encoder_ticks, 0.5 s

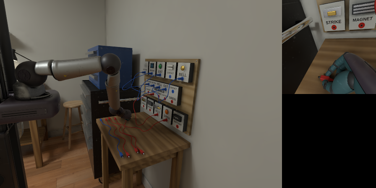R joints 21 81 34 96 -32 -28 28, 584 211 15, 4 72 -70, 100 -5 0, 2, tips 16 34 124, 16 59 125, 7 43 68, -10 40 60, -21 39 54. Torso joints 729. Base. Camera 200 -785 456, 46 86 -23, 89 -46 4
2282,2967,2438,3141,1680,1724,2371,2,16,34,124,16,59,125,7,43,68,-10,40,60,-21,39,54,729,0,0,2048

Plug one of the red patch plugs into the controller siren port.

2291,2780,2405,3375,1921,1588,2355,0,16,39,122,17,55,124,7,44,65,-10,41,59,-21,40,53,729,0,0,2048
